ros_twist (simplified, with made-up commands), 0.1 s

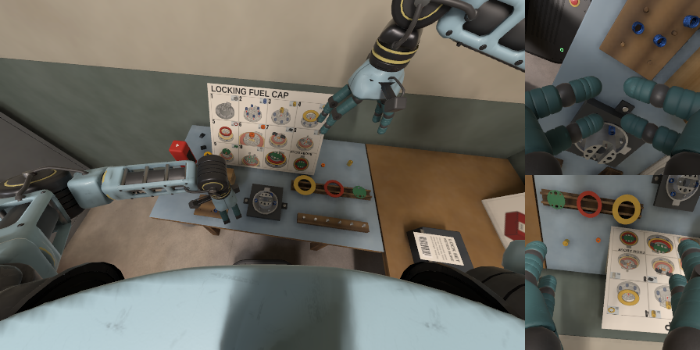R 428 -204 337, 0 0 -100, 0 100 0, 112, tips 19 -66 131, 19 66 131, -19 66 131, -19 -66 131. L 327 112 62, 1 -1 -100, 91 41 0, 15, tips 19 16 109, 19 -16 109, -19 -16 109, -19 15 110. Base. Head 0 60. Camera 120 0 634, 50 0 -87, 0 -100 0

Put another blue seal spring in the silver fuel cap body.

right_twist: {linear: {x: 0.000, y: 0.000, z: 0.000}, angular: {x: 0.00, y: 0.00, z: 0.00}}
right_gripper: {position: 0.112}
right_thumb: {thumb_x: 0.000, thumb_y: 0.000, thumb_z: 0.000}
right_index: {index_x: 0.000, index_y: 0.000, index_z: 0.000}
right_middle: {middle_x: 0.000, middle_y: 0.000, middle_z: 0.000}
right_ring: {ring_x: 0.000, ring_y: 0.000, ring_z: 0.000}
left_twist: {linear: {x: 0.070, y: 0.151, z: -0.055}, angular: {x: 0.03, y: 0.01, z: 1.40}}
left_gripper: {position: 0.015}
left_thumb: {thumb_x: 0.000, thumb_y: 0.000, thumb_z: 0.000}
left_index: {index_x: 0.000, index_y: 0.000, index_z: 0.000}
left_middle: {middle_x: 0.000, middle_y: 0.000, middle_z: 0.000}
left_ring: {ring_x: 0.000, ring_y: 0.000, ring_z: 0.000}
cmd_vel: {linear: {x: 0.000, y: 0.000}, angular: {z: 0.00}}
head: {pan: 0.00, tilt: 0.00}
